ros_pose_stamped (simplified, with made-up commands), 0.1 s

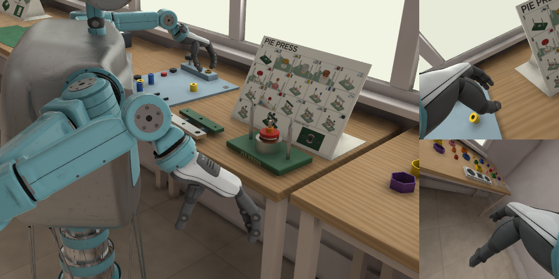R 271 -479 222, 0 0 -100, 96 -29 0, 96, tips 15 -12 123, 21 106 124, 4 106 125. L 414 602 136, 22 -30 -93, -85 -52 -3, 42, tips 15 -19 124, 24 -75 125, 6 -75 125. Base. Camera 153 -1137 710, 14 89 -44, 99 -15 1
right_pose: {position: {x: 0.2707, y: -0.4791, z: 0.2222}, orientation: {x: -0.804, y: -0.594, z: 0.001, w: 0.001}}
right_gripper: {position: 0.0960}
right_thumb: {thumb_x: 0.0150, thumb_y: -0.0120, thumb_z: 0.1231}
right_index: {index_x: 0.0212, index_y: 0.1056, index_z: 0.1243}
right_middle: {middle_x: 0.0040, middle_y: 0.1063, middle_z: 0.1253}
left_pose: {position: {x: 0.4140, y: 0.6021, z: 0.1362}, orientation: {x: 0.855, y: -0.482, z: 0.172, w: 0.078}}
left_gripper: {position: 0.0418}
left_thumb: {thumb_x: 0.0149, thumb_y: -0.0185, thumb_z: 0.1241}
left_index: {index_x: 0.0241, index_y: -0.0752, index_z: 0.1251}
left_middle: {middle_x: 0.0060, middle_y: -0.0754, middle_z: 0.1254}
base: {forward: 0.0000, left: 0.0000, turn_left: 0.000}

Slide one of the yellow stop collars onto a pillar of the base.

right_pose: {position: {x: 0.2705, y: -0.4791, z: 0.2223}, orientation: {x: -0.804, y: -0.594, z: 0.001, w: 0.001}}
left_pose: {position: {x: 0.3924, y: 0.6511, z: 0.1222}, orientation: {x: 0.852, y: -0.480, z: 0.189, w: 0.087}}
left_gripper: {position: 0.0419}
left_thumb: {thumb_x: 0.0149, thumb_y: -0.0178, thumb_z: 0.1241}
left_index: {index_x: 0.0241, index_y: -0.0749, index_z: 0.1250}
left_middle: {middle_x: 0.0060, middle_y: -0.0753, middle_z: 0.1247}
base: {forward: 0.0000, left: 0.0002, turn_left: 0.000}
